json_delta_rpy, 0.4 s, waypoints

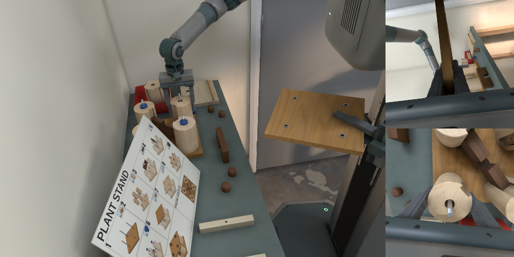R 571 -293 96, 0 0 -100, 100 4 0, 83. L 78 -5 214, 55 -84 0, 0 0 -100, 15. Base. Camera 434 669 768, 8 -77 -63, -99 -1 -12

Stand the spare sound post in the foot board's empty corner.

{"right": {"position": {"x": 0.0, "y": -0.3, "z": 2.9}, "rotation": {"roll": 0.0, "pitch": 0.2, "yaw": 0.0}, "grip": 0.78}, "left": {"position": {"x": 0.3, "y": -0.1, "z": 1.4}, "rotation": {"roll": -0.4, "pitch": -0.8, "yaw": 0.0}, "grip": 0.00}, "base": {"forward": 0.1, "left": -0.1, "turn_left": 0.0}}
